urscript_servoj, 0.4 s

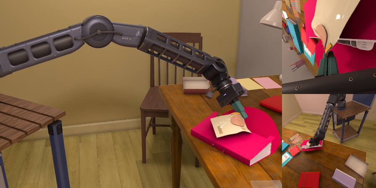R joints -50 71 -9 47 -44 52 3, 972 578 87, 67 -26 -70, -65 24 -72, 1. Camera 1287 -644 689, -50 78 -38, 85 53 -4
servoj([-0.8710, 1.2415, -0.1617, 0.8183, -0.7675, 0.9158, 0.0609])
rq_move(253)

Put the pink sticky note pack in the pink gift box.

servoj([-0.8810, 1.1543, -0.1533, 0.8545, -0.7550, 0.9575, 0.0214])
rq_move(255)
